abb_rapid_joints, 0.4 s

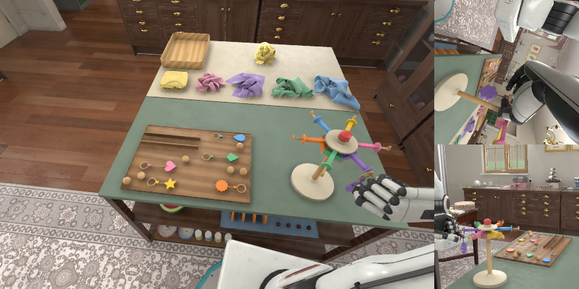R joints 59 27 112 -1 128 85, 423 -177 1009, 75 56 -35, -60 80 -1, 11, tips 25 43 155, 25 90 157, 9 62 106, -14 55 94, -31 56 84. Torso joints 523. Base. Camera 13 173 1588, 60 15 -79, 25 -97 0
MoveAbsJ [58.7,27.5,112.2,-1.1,127.9,84.9], vmax, fine, tool0;
g_MoveTo 11.1;
Set_thumb [24.6,43.3,154.7];
Set_index [25.0,89.7,156.8];
Set_middle [8.9,61.8,106.0];
Set_ring [-13.8,55.2,94.2];
Set_little [-30.7,55.9,83.8];
Set_torso [522.9];
Set_base [0.0,0.0,0.0];

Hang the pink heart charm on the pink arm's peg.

MoveAbsJ [65.8,27.9,109.1,-14.8,145.4,69.0], vmax, fine, tool0;
g_MoveTo 10.8;
Set_thumb [24.6,43.0,154.8];
Set_index [24.9,89.4,156.7];
Set_middle [8.6,62.2,105.3];
Set_ring [-14.1,56.3,95.2];
Set_little [-30.5,56.1,84.1];
